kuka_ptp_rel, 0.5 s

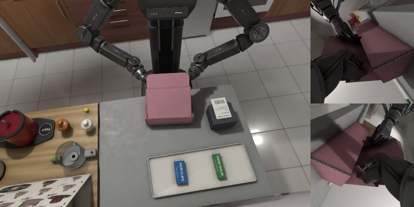R joints 6 48 -61 116 -75 -27 32, 429 -95 108, 97 -4 -23, 7 99 12, 0, tips 14 32 103, 17 42 105, 5 41 103, -9 38 102, -22 40 91. L joints 32 51 -93 116 -70 -46 37, 427 90 108, 97 6 -22, -8 99 -11, 0, tips 12 -32 103, 17 -43 105, 5 -41 103, -11 -38 102, -21 -41 91. Torso joints 766. Base. Camera 936 -32 982, -47 -4 -88, 1 100 -5

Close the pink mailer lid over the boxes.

R: PTP_REL {A1 -0.65, A2 1.49, A3 0.79, A4 -0.09, A5 -2.48, A6 0.49, A7 3.30}
R: GRIP(0.6)
R: SET_thumb({thumb_x -4.4, thumb_y -36.4, thumb_z 21.0})
R: SET_index({index_x 1.5, index_y 27.1, index_z 15.1})
R: SET_middle({middle_x 0.5, middle_y 8.8, middle_z 3.9})
R: SET_ring({ring_x -0.8, ring_y 6.2, ring_z 2.5})
R: SET_little({little_x 0.5, little_y 2.1, little_z -0.1})
L: SET_ring({ring_x 0.4, ring_y 1.0, ring_z 0.4})
L: SET_little({little_x -1.7, little_y -0.9, little_z 0.5})
